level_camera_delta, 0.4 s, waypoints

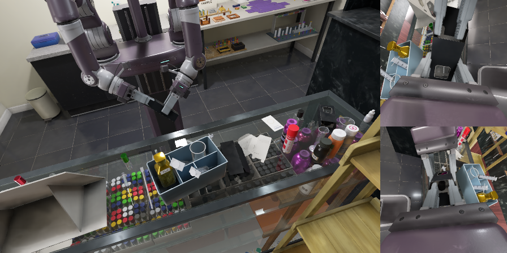R -212 490 646, 82 56 -10, 23 -49 -84, 27. L -160 530 640, -61 61 -50, -22 48 85, 55. Base. Camera 682, -8 70 71, 99 11 0

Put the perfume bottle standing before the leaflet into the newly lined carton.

R497499501500502504499 L500500501500500500496 B500500500
